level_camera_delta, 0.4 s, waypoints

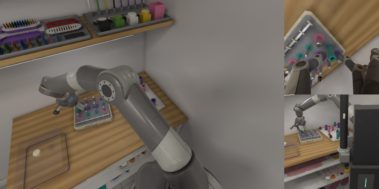R -426 681 498, -7 95 31, -90 -20 39, 32, tips 0 -29 176, 30 120 161, 0 26 178, -30 115 165. Base. Camera 778, 0 75 66, 100 0 0

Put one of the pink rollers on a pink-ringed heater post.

R504480502501500499502t500498500i500505496m500503500r500510492
